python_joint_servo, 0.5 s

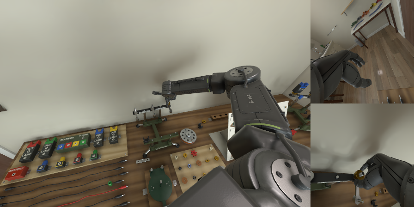R joints 95 57 -121 92 51 -65 100, 568 -400 1024, -1 0 -100, 66 -75 -1, 17, tips 13 19 105, 14 59 106, 5 38 53, -8 35 48, -18 35 43. L joints 108 71 -126 61 66 -74 91, 469 686 1109, -1 0 -100, 8 -100 0, 44, tips 12 -11 105, 20 -67 105, 6 -68 105, -8 -34 55, -18 -33 50. Torso joints 869. Base. Head -30 43. Camera 126 -40 1544, 63 -37 -68, -51 -86 0
right.servo_j([1.660, 1.000, -2.105, 1.599, 0.895, -1.129, 1.752])
right.gripper.move(0.017)
right.move_thumb(0.013, 0.019, 0.105)
right.move_index(0.014, 0.059, 0.106)
right.move_middle(0.005, 0.038, 0.053)
right.move_ring(-0.008, 0.035, 0.048)
right.move_little(-0.018, 0.035, 0.043)
left.servo_j([1.883, 1.236, -2.206, 1.062, 1.160, -1.289, 1.590])
left.gripper.move(0.044)
left.move_thumb(0.012, -0.011, 0.105)
left.move_index(0.020, -0.067, 0.105)
left.move_middle(0.006, -0.068, 0.105)
left.move_ring(-0.008, -0.034, 0.055)
left.move_little(-0.018, -0.033, 0.050)
torso.move(0.869)
base.move(0.000, 0.000, 0.000)
head.move(-0.531, 0.752)

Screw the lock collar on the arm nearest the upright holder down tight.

right.servo_j([1.673, 1.175, -2.111, 1.516, 1.462, -0.502, 0.279])
right.gripper.move(0.021)
right.move_thumb(0.013, 0.016, 0.105)
right.move_index(0.013, 0.062, 0.106)
right.move_middle(0.005, 0.037, 0.060)
right.move_ring(-0.009, 0.034, 0.053)
right.move_little(-0.018, 0.033, 0.048)
left.servo_j([1.890, 1.235, -2.205, 1.060, 1.160, -1.296, 1.585])
torso.move(0.865)
